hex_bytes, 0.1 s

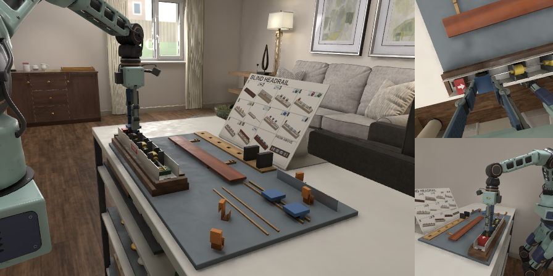R -244 249 1015, 0 100 0, 47 0 -88, 39. Base. Camera 371, 1 28 96, 100 -2 0

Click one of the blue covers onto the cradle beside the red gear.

7F97FB82F800800800CA1800800800
